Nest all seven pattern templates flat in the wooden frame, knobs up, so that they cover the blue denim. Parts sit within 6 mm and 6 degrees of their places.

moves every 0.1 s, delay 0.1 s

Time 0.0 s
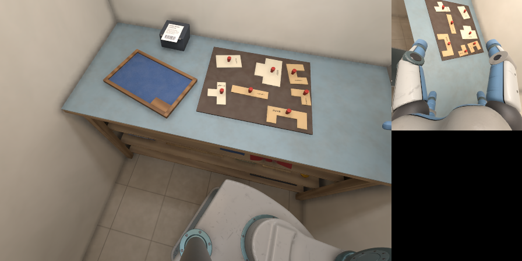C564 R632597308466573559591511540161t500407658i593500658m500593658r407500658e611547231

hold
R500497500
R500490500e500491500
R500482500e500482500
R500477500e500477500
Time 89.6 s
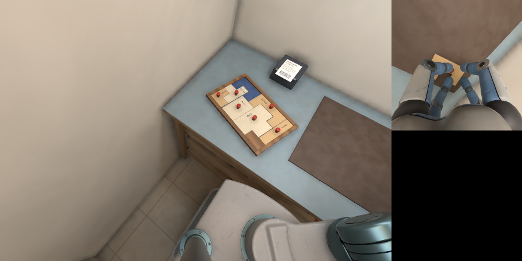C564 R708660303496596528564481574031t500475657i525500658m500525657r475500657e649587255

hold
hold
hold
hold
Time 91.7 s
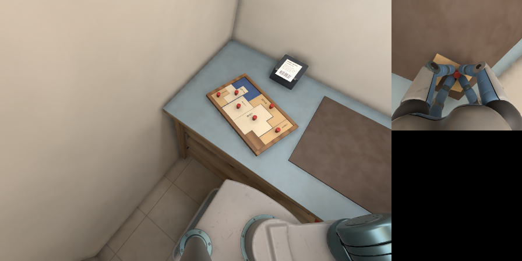C564 R710670303497597526563482575017t500483657i517500658m500518658r481500657e651595256

Rt500500499i499500499m500500499r504500500
Rt500508496i487500494m500487494r511500495
Rt500515491i476500486m500476486r521500487
Rt500516491i475500485m500476486r521500486
Rt500515492r521500487
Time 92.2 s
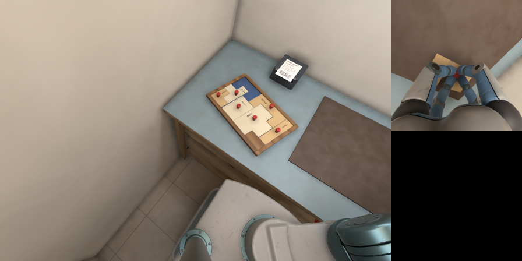C564 R710670303497597526563482575012t500485657i515500658m500516657r484500657e651595256

R500497500t500514493
R500490500
R500483500
R500479501
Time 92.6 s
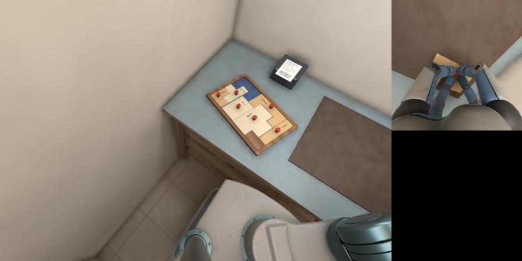C564 R710666303497597526564482575012t500485657i515500657m500516657r484500656e651593256

R500482500
hold
hold
hold
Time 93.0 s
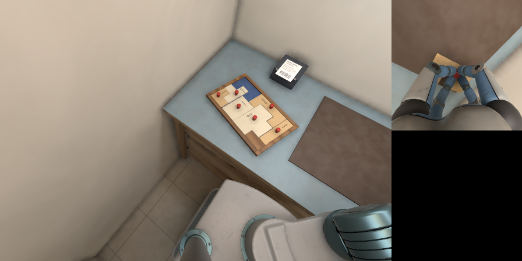C564 R710662303497597526563482575012t500485657i515500657m500516657r484500656e651591257

hold
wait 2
R491495507500504500500
R480491513500508500500e482461495
R470488516500512500500t500515492i475500485m501476486r522500487e473454500
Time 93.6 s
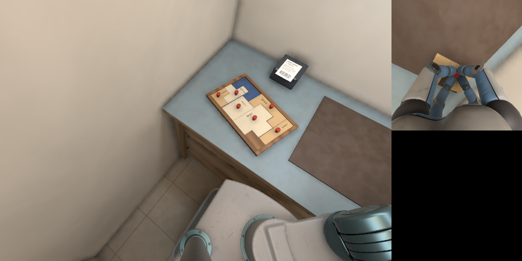C564 R709661304497597526565482574012t500485657i515500657m500516657r484500656e649589256

R462490522499515500500t500517490i472500482m501473483r525500484e467456505
R455493527499517500500t500519489i469500480m501470481r528500482e464461508
R452493527499518500500t500520488i468500478m501469479r529500480e463466509
R451494527499519500500e465473511
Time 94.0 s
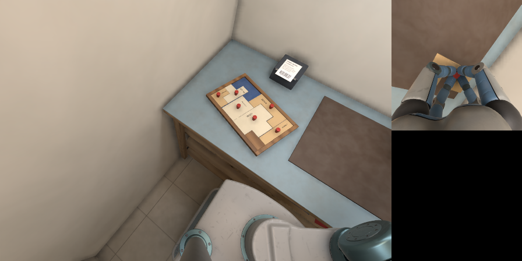C564 R694657313503597526579482559011t500485656i515500657m500516657r484500656e637571258

R451496529499519500500
R451496528500519500500
R451496529500519500500
R452497529500519501500
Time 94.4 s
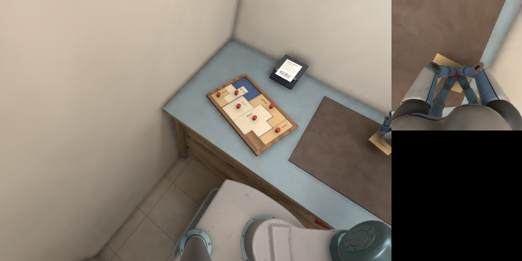C564 R674655325510597523592482534011t500485656i514500657m500515657r484500656e622560263

R452497529499518501500
R452498529499518501500
R451498529499519500500
R451498529500519500500
